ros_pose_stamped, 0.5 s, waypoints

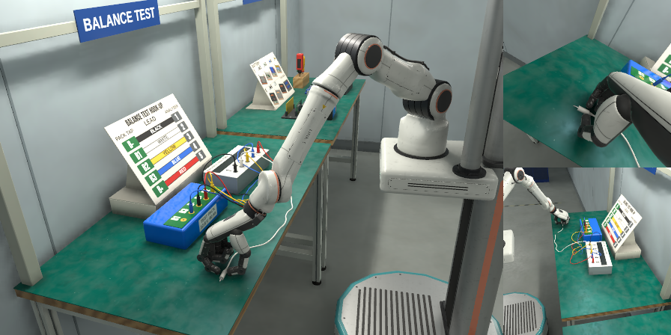R 589 519 -3, 0 22 -98, 100 0 -1, 7, tips 24 46 154, 25 87 156, 9 62 106, -14 58 94, -30 55 84. Base. Camera 229 1412 756, 26 -87 -42, -96 -26 -5
pose: {position: {x: 0.5886, y: 0.5194, z: -0.0030}, orientation: {x: -0.704, y: -0.702, z: -0.076, w: 0.080}}
gripper: {position: 0.0066}
thumb: {thumb_x: 0.0240, thumb_y: 0.0465, thumb_z: 0.1540}
index: {index_x: 0.0251, index_y: 0.0869, index_z: 0.1562}
middle: {middle_x: 0.0087, middle_y: 0.0619, middle_z: 0.1055}
ring: {ring_x: -0.0139, ring_y: 0.0576, ring_z: 0.0938}
little: {little_x: -0.0300, little_y: 0.0553, little_z: 0.0844}
base: {forward: 0.0000, left: 0.0000, turn_left: 0.000}

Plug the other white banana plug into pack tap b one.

pose: {position: {x: 0.5881, y: 0.5192, z: -0.0046}, orientation: {x: -0.704, y: -0.702, z: -0.075, w: 0.080}}
gripper: {position: 0.0000}
thumb: {thumb_x: 0.0240, thumb_y: 0.0505, thumb_z: 0.1550}
index: {index_x: 0.0251, index_y: 0.0811, index_z: 0.1564}
middle: {middle_x: 0.0086, middle_y: 0.0622, middle_z: 0.1052}
ring: {ring_x: -0.0139, ring_y: 0.0576, ring_z: 0.0939}
little: {little_x: -0.0304, little_y: 0.0554, little_z: 0.0840}
base: {forward: 0.0001, left: 0.0001, turn_left: 0.000}
